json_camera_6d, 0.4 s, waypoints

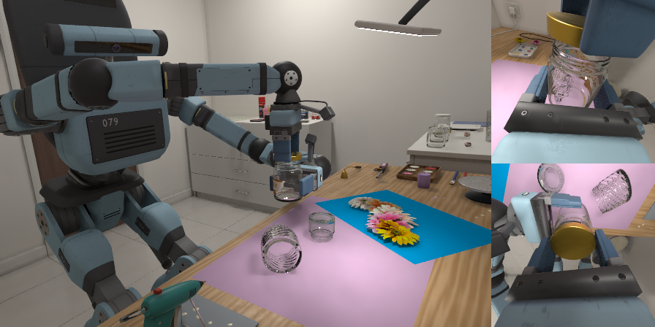R 99 -26 791, 6 97 24, -37 24 -90, 67. L 104 52 810, -59 22 -78, -81 -10 58, 71. Camera 401, -5 -97 -24
{"right": {"position": [0.099, -0.026, 0.791], "rotation": [0.925, 0.036, -0.378, -0.375, 0.241, -0.895], "gripper": 0.067}, "left": {"position": [0.104, 0.052, 0.810], "rotation": [-0.057, -0.970, -0.236, -0.805, -0.095, 0.585], "gripper": 0.071}}

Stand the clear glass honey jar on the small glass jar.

{"right": {"position": [0.013, 0.001, 0.731], "rotation": [0.925, 0.036, -0.379, -0.376, 0.242, -0.895], "gripper": 0.055}, "left": {"position": [0.104, 0.051, 0.810], "rotation": [-0.057, -0.970, -0.236, -0.806, -0.095, 0.585], "gripper": 0.055}}
